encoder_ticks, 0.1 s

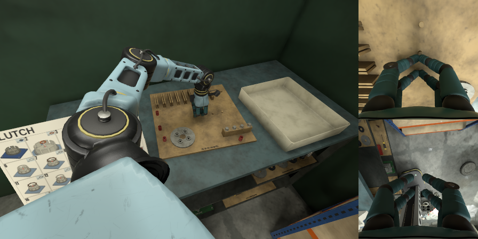R joints 92 64 -81 113 -85 100 -23, 433 -261 273, 0 0 -100, -30 -95 0, 15, tips 19 -16 131, 19 15 131, -19 16 131, -19 -16 131. L joints 74 65 -102 64 -83 63 -110, 476 506 31, 0 -1 -100, -31 -95 1, 0, tips 18 7 130, 19 -4 130, -19 -5 130, -19 7 130. Torso joints 743. Base. Head 58 49. Camera 93 65 640, 34 56 -75, 85 -52 0
3099,2774,1125,3335,1081,3180,1787,15,19,-16,131,19,15,131,-19,16,131,-19,-16,131,2892,2789,882,2778,1100,2761,793,0,18,7,130,19,-4,130,-19,-5,130,-19,7,130,743,0,0,2048,2713,2602

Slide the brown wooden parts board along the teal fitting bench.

3099,2771,1124,3334,1081,3181,1788,15,19,-16,130,19,15,131,-19,16,131,-19,-15,130,2872,2757,896,2662,1136,2767,707,0,19,-3,126,19,7,124,-19,7,124,-19,-8,123,743,0,0,2048,2712,2602
